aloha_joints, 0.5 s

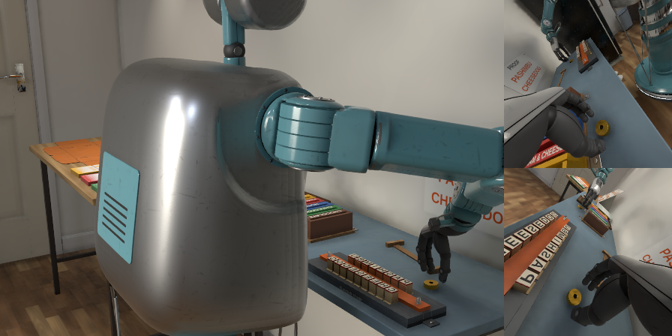R joints 91 30 -111 86 102 -30 -30, 516 -67 43, 0 0 -100, 26 97 0, 44, tips 15 17 125, 24 76 125, 6 76 125. L joints 62 79 -80 81 130 -58 -94, 412 445 43, 0 0 -100, -26 97 0, 44, tips 16 -17 125, 24 -76 126, 7 -76 126. Torso joints 256. Base. Camera -433 -982 589, 47 85 -24, 87 -49 -3
[1.089, 1.381, -1.394, 1.421, 2.262, -1.014, -1.646, 0.46, 0.016, -0.017, 0.125, 0.024, -0.076, 0.126, 0.007, -0.076, 0.126, 1.581, 0.531, -1.930, 1.506, 1.784, -0.525, -0.519, 0.46, 0.015, 0.017, 0.125, 0.024, 0.076, 0.125, 0.006, 0.076, 0.125, 0.256, 0.000, 0.000, 0.000]

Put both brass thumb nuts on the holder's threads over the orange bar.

[1.120, 1.380, -1.469, 1.442, 2.280, -0.966, -1.658, 0.46, 0.015, -0.017, 0.125, 0.024, -0.076, 0.125, 0.006, -0.077, 0.125, 1.577, 0.505, -1.965, 1.491, 1.788, -0.487, -0.514, 0.45, 0.015, 0.017, 0.125, 0.024, 0.075, 0.125, 0.006, 0.077, 0.125, 0.256, 0.000, 0.000, 0.000]
